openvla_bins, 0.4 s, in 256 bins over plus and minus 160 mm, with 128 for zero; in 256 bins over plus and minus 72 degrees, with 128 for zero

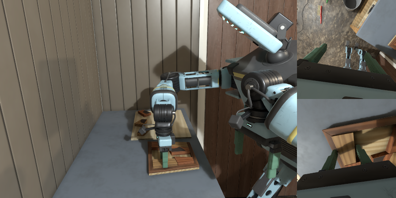R 63 252 930, 3 96 29, -8 -28 96, 55. L 282 165 605, 4 96 29, -29 -26 92, 110. Base. Camera 545, -4 -96 -28

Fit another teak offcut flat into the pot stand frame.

127 121 128 128 128 128 128 128 128 128 128 128 128 255 128 128 128
